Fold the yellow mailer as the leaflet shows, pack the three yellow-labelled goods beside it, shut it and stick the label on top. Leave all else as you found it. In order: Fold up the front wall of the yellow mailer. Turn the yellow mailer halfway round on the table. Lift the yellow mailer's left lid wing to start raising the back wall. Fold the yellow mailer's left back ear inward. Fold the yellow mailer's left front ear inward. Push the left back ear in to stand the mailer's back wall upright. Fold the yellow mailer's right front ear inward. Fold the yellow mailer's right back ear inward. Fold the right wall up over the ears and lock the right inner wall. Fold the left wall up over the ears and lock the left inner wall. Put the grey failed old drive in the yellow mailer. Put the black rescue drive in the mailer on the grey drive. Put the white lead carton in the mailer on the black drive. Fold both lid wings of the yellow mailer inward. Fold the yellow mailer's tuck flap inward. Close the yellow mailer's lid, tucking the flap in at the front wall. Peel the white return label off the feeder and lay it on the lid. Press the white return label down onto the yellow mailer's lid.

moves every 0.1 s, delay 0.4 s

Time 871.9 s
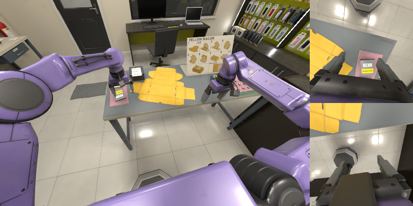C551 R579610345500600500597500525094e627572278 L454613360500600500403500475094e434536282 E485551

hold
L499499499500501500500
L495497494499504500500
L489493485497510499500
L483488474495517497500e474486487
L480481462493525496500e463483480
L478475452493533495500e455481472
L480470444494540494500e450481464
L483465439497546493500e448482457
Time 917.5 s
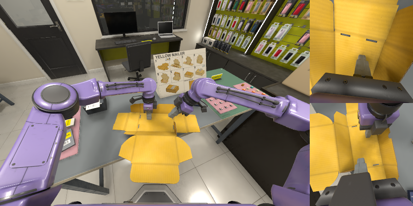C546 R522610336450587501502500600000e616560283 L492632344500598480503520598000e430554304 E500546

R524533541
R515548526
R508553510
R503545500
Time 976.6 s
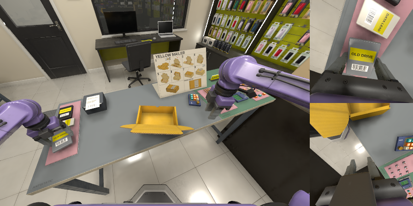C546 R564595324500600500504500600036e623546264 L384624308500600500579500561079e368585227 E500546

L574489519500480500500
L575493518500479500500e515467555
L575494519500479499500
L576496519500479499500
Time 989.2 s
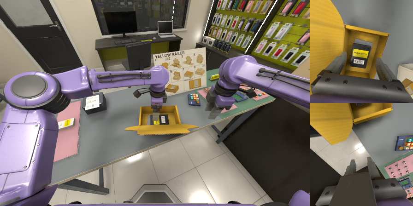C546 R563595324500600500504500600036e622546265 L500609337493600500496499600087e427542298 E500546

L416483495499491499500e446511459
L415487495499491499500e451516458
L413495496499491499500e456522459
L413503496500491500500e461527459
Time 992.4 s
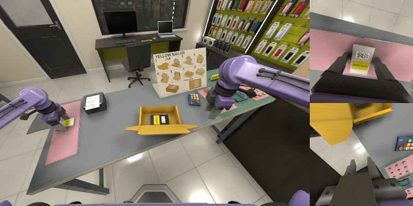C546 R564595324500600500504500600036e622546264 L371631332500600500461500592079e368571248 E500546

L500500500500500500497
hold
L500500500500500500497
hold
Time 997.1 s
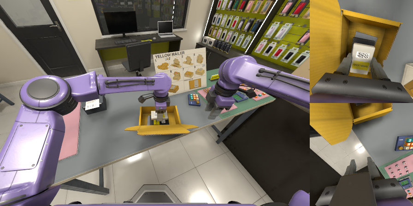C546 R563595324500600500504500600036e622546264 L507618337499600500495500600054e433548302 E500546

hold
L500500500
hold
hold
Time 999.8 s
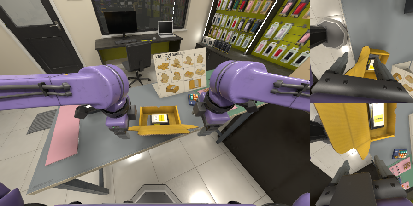C546 R542585305499599517496483599076e619538261 L475586302499598518496482598076e394531270 E500546

R500527513501500500474 L500527512501500500474
R499516511506500501500 L500516511506500500500
R499504509512500501460 L499504509512500500460
R499495508516500501460 L499495509516500500460e497499495
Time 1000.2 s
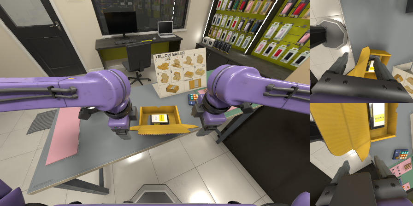C546 R542589307499599517496483599076e619538263 L475590304499598517496483598076e395532272 E500546

R500494508516500500466 L500494508516500501469e498498496
R500496507511500500500 L500496507511500500500
R500500504505498499500 L500500503504502501500
R500500505501489496500 L500500504500511504500
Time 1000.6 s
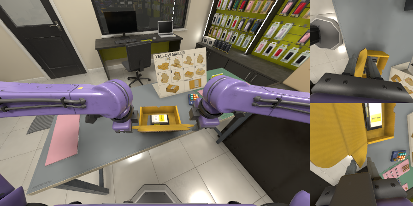C546 R542595311498597525496475597020e619541264 L475595308499597526496474596016e395534274 E500546

R499498507500478491500 L501499506498522509500
R497497510499466486500e497505512 L503497509498534514500
R495496512499458484500e495505514 L505496511498542517500
R492496512499454482500e494504516 L507496512498546519500
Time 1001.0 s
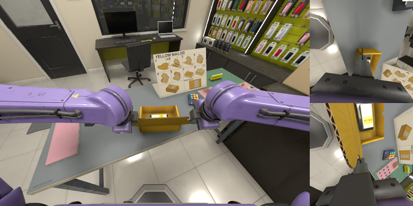C546 R542593313498592538495462592002e621542262 L475593310498592539497461592002e394533273 E500546

R490496511499453482500e492503517 L509496512498547519500
R488497508499453482500e491503517 L511497510498547519500
R487498507499453482500e491503517 L513497509498547519500
R486499504499452481500e490503518 L515498507498547519500
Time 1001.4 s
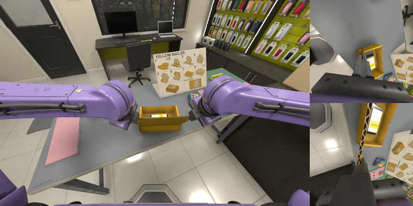C546 R541591316499592538459465584002e620543265 L475592313498592539534464587002e395535276 E500546

R485499502499452481500 L516499505498547519500
R485500500499454482500 L516500503498545518500e512513519
R486501499499457483500 L515501501499543517500e512514517
R487502498499461485500 L514502500499538515500e511513515
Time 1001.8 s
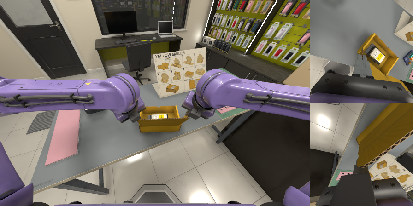C546 R537589321499592538410482539002e617543271 L480590317498592538587483546002e398539282 E500546

R489503497499467487500 L512502499499533513500e509511512
R494502497499478492500 L508502499499521508500
R498502498499490496523 L504502500499510504523
R500502499499497499500
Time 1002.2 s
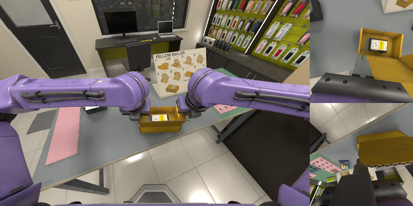C546 R531589321499592538401505485002e613544277 L485590318498592538600505493002e402543288 E500546

L501501500
hold
hold
hold
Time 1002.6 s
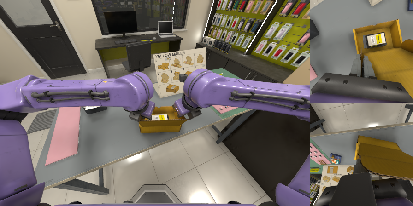C546 R529589320498592538409514462002e611545280 L487590318498593538594514470024e405546291 E500546

hold
hold
hold
hold
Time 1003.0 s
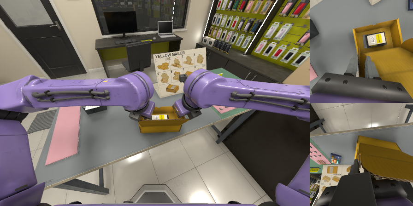C546 R529589320498592538409514461025e611545280 L487590318498593537594514469025e405546291 E500546

R500497499 L500495498
R500493497 L500490497
R500489496 L501483495
R501486495 L501479493
R502486495 L502478492
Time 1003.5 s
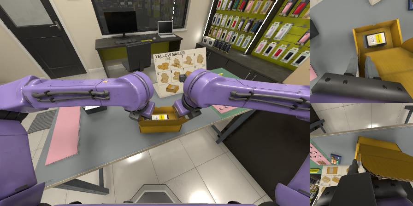C546 R529589320498593537409514461025e611545280 L487590318498593537594514469025e405546291 E500546

R504486495500502501500 L503478492500498499500
R507489496498514505500 L504478491499488495500
R510490497495529510500 L505479490498475490540e506478488
R512492498493541514500 L506479489497464487540e507475485
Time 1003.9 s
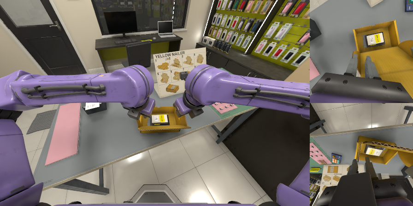C546 R529586319498593537409514461025e611543279 L487584316498593537594514469025e405542290 E500546

R513493499492546515527 L507481489496458485540e509474483
R514495499492548515500 L509483487496456485519e510473480
R515495499492549514500 L511486485495455485500e511473479
R515496499493550513500 L512491482496455485500e513474479
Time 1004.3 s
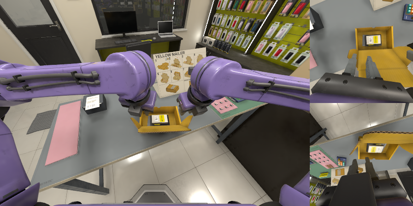C546 R532582317499594534402505482025e612541275 L489576313498593536599506488045e406536286 E500546

R515497499493550512500 L513495481496454486500e513476479
R515498499492550510500 L514499481496454487500
R515498499492550509500e500492489 L514501481495454488500
R515497499492551508500e499491489 L514503481495454488500
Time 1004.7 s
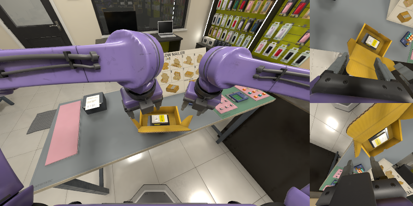C546 R537579317499597525410488542052e614537270 L492570308498596530590489542080e410526279 E500546

R514498498493551507500e499491488 L514504481495455489500e515483480
R514498497493551506500e498490487 L512504483496459491500e513490489
R513499495493551504500e500495491 L510503486497465493500e511494494
R511502493492551503500e502501497 L506502492498478496500e506497497
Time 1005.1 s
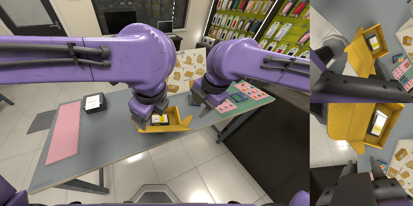C546 R542579317499599516455485588052e614534265 L497570301498597524549480585080e416517271 E500546

R508504491493550502500e502502498
R504505490494543501500e502502500 L501500500
R501504491495534500500e501500499
R500502494497520500500
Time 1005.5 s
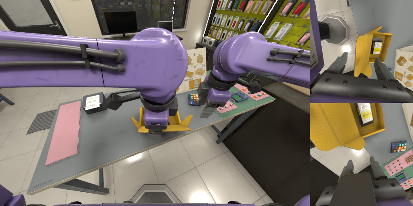C546 R547578316499600508518492598052e614531261 L502571295499598518500482598080e420513266 E500546

hold
R500500500
hold
hold
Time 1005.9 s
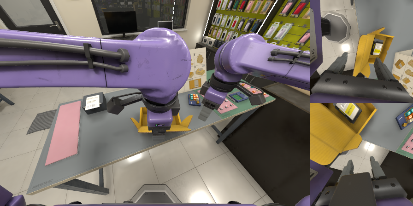C546 R549580312500600500564500577052e615532261 L502571295499598518495482598080e421512265 E500546

hold
L499512501
L499524503
L499533505
L499531506500500500460
L499521506500500500460
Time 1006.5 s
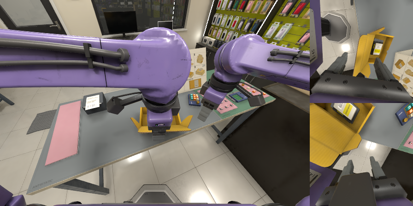C546 R549580312500600500567500574052e615532260 L502571295499598518496482598080e421512265 E500546

L499509507500500500460
L499500508500500499460
L499499508
L500500505
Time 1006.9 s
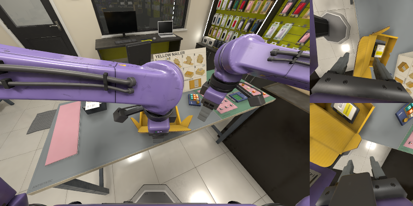C546 R549580312500600500567500574052e615532260 L502582296498598518496482598056e422514268 E500546

L500501503498500500500
L500503503488500499500e499510516
L500505503476500499500
L500507504466500499500
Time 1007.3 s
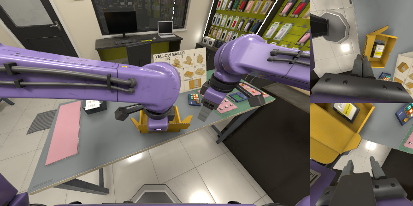C546 R549580312500600500567500574052e615532261 L502583299499598518496482598006e422514270 E500546

L500509504461500498500
L500512503458500498500e511534541
L500513503456500498500e514539542
L500514502455500498500e517542540
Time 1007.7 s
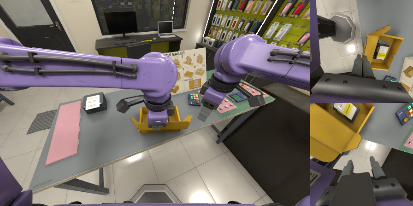C546 R549580312500600500567500574052e615532261 L502583300499600500496500600006e422517274 E500546

L500514502455500498500e519543535
L500515500458499498500e518543530
L500514500462499498500e516544526
L500514498466500499500
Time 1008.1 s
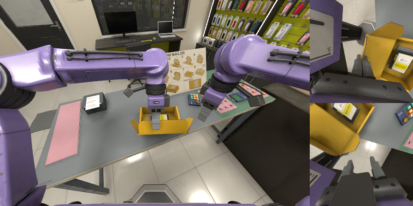C546 R549580312500600500567500574052e615532261 L502586301502587450496550587006e426528288 E500546

L500514497470500499500
L500515495473500499500
L500514495477500499500
L500510496485500499500
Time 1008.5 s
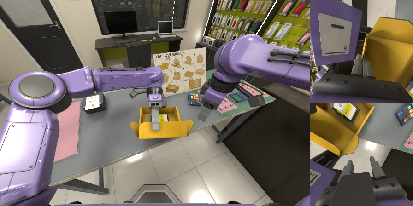C546 R549580312500600500567500574052e615532260 L501591301504551414498586551006e432543299 E500546

hold
hold
hold
L500492500521500501519
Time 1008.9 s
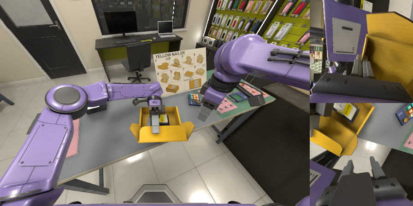C546 R549580312500600500567500574052e615532260 L501596299504521402499598521006e436556305 E500546

L500485502542500502534e485442479
L500479501558500502500e477425466
L500479498560500502512e474431458
L500479495558500502500e475437452
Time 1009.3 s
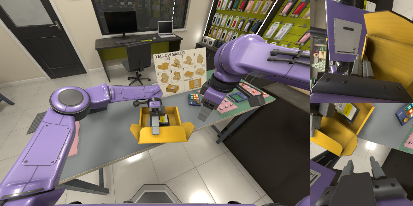C546 R549580312500600500567500574052e615532260 L502597299504519402499598519006e436559305 E500546

L499479494552500502500
L491485495534500501500
L482492498516499501500
L473497500505496501500
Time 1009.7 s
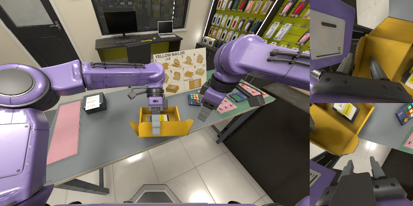C546 R549580312500600500567500574052e615532261 L502590299502577436496564577052e429537295 E500546

R498501500 L468498501503491503500
R494504491 L467498499508479506500
R489508479e504505500 L467498497512468508500e475486464
R483513467500501500500e505507501 L469500493515460508500e471491464
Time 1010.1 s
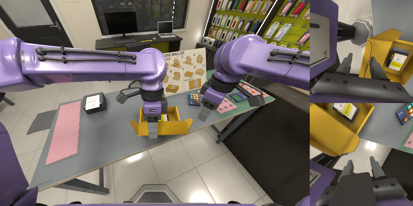C546 R549580312500600500567500574052e615532261 L498585297501596471495529595052e421522281 E500546

R480516462e504505501 L471504491516458507500e467502473
R481515466 L480509490514463505500e472508485
R484512474 L489511490511470503500e481509494
R491507484 L497508493507482501500e492505498
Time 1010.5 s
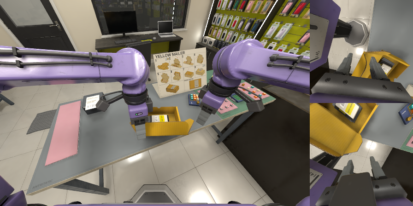C546 R547581309500600500567500574052e615532260 L487584296501598479473520594052e412519271 E500546

L501504496
hold
hold
hold
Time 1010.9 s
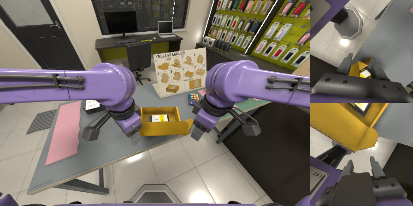C546 R540587296500600500568500574052e616533260 L479587293500600499429501570052e402520264 E500546

hold
hold
R499511502 L499511503
R499522504 L499523506
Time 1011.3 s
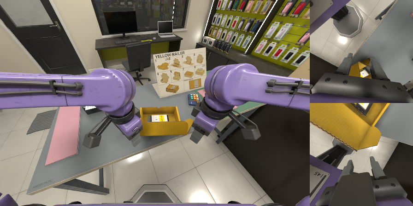C546 R540587295500600500568500574052e616533260 L479588292500600501426499568052e401521264 E500546

R498531506 L498531508
R497529510500501500500 L500528511500501500500
R489510522 L507510523e510505518
R482490535 L515490536e519501520
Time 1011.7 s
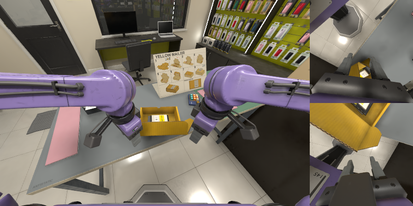C546 R539589295500600500568500574052e616533260 L479590293500600501426499568052e401521264 E500546

R478481541 L518481543
R480485541 L517485541
R486491539e478497521 L512491539
R491496538e483502520 L507496538
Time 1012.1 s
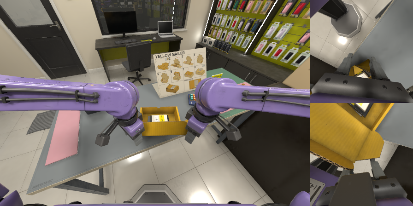C546 R537597301500600499568500573052e614534265 L480597299500600500427499568052e403523270 E500546

R495503535e487506519 L503502536
R497509531 L501509532
R499513526 L499513526
R500514522 L498514521
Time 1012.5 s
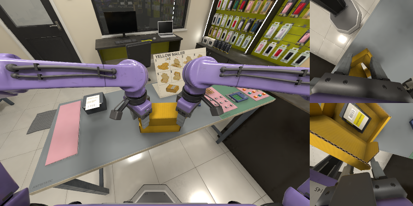C546 R531591315500600499568500573052e604529273 L486592313499600500427500568052e411523276 E500546

R503514519 L496514518
R505513517 L494513517
R505513516 L495512516500500500500e499510510
R503513516 L497512516500500500497
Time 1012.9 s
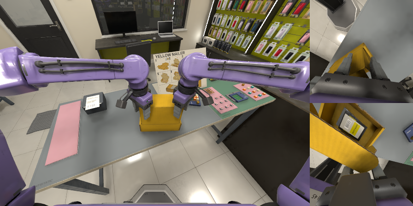C546 R530594326500600499568500573052e600531280 L486595325500600500427500568052e415526281 E500546

R501513515 L499512515
R499513514e497510510 L499514514
R499514513 L499515513
R499514511 L500514512
